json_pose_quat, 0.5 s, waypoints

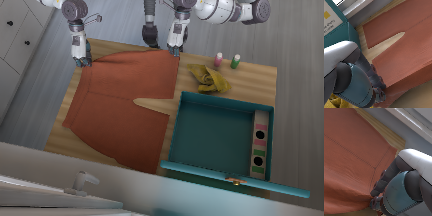R 549 -366 827, 1 0 -100, 98 -18 1, 0, tips 23 46 154, 30 67 156, 5 62 154. L 525 52 867, 0 0 -100, -98 19 0, 0, tips 21 -46 154, 31 -62 155, 5 -59 153. Camera 1217 38 1873, -37 -4 -93, 0 100 -4
{"right": {"position": [0.549, -0.366, 0.827], "rotation": [0.003, 0.768, 0.640, 0.005], "gripper": 0.000, "thumb": [0.023, 0.046, 0.154], "index": [0.030, 0.067, 0.156], "middle": [0.005, 0.062, 0.154]}, "left": {"position": [0.525, 0.052, 0.867], "rotation": [0.000, 0.637, -0.771, 0.002], "gripper": 0.000, "thumb": [0.021, -0.046, 0.154], "index": [0.031, -0.062, 0.155], "middle": [0.005, -0.059, 0.153]}}

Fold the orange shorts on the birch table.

{"right": {"position": [0.572, -0.372, 0.861], "thumb": [0.026, 0.085, 0.136], "index": [0.028, 0.042, 0.143], "middle": [0.007, 0.051, 0.148]}, "left": {"position": [0.567, 0.043, 0.935], "rotation": [0.000, 0.638, -0.770, 0.001], "thumb": [0.026, -0.083, 0.137], "index": [0.028, -0.037, 0.143], "middle": [0.007, -0.051, 0.148]}}
